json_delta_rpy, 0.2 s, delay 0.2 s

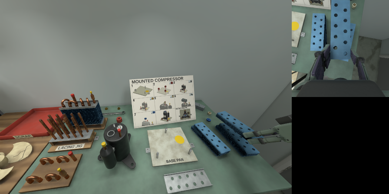R 622 -345 132, 40 26 -88, 56 -83 1, 55. Base. Head 17 33. Camera 241 26 490, 81 24 -54, 29 -96 0

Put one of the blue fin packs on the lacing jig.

{"arm": {"position": {"x": -8.6, "y": 39.9, "z": 26.9}, "rotation": {"roll": 0.1, "pitch": 0.1, "yaw": 6.8}, "grip": 0.42}}
